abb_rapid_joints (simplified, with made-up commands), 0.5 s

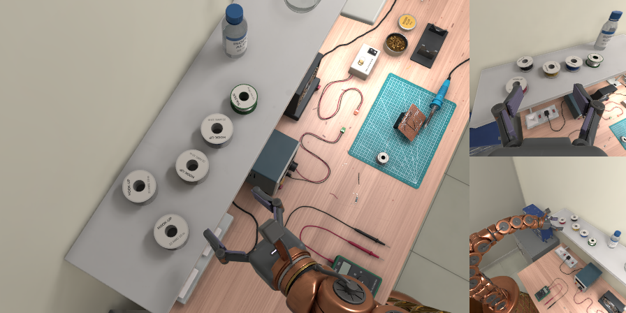R joints -17 1 -2 22 -40 12 -128, 653 74 616, 89 -17 -43, -19 -98 -1, 87. Torso joints 640. Camera 561 188 1366, 19 -24 -95, -80 -60 0
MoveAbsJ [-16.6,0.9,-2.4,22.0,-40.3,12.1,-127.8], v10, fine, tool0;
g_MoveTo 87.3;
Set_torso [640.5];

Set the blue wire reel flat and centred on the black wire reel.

MoveAbsJ [-14.9,6.0,-3.1,15.6,-39.0,20.0,-123.7], v150, fine, tool0;
g_MoveTo 71.0;
